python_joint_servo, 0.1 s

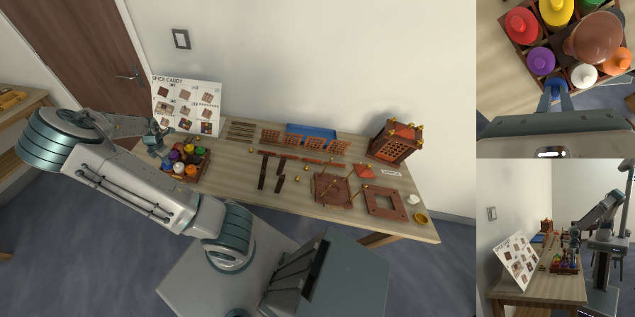R joints -23 50 -50 107 52 49 36, 541 -118 77, 0 0 -100, -100 0 0, 16. Torso joints 558. Base. Head -55 52. Camera -34 89 743, 36 -50 -79, -82 -58 0
arm.servo_j([-0.395, 0.877, -0.875, 1.867, 0.901, 0.852, 0.622])
arm.gripper.move(0.016)
torso.move(0.558)
base.move(0.000, 0.000, 0.000)
head.move(-0.953, 0.907)

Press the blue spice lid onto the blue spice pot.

arm.servo_j([-0.401, 0.866, -0.884, 1.867, 0.886, 0.863, 0.633])
arm.gripper.move(0.000)
